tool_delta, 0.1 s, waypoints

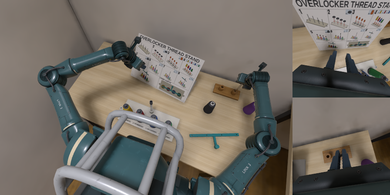R 514 820 480, 19 89 42, 91 0 -41, 8. L -61 692 530, 35 88 31, 66 0 -75, 29. Base. Camera 963, -5 90 44, 100 5 0

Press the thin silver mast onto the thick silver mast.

R500500500500501499492 L500500500501500499500 B500500500
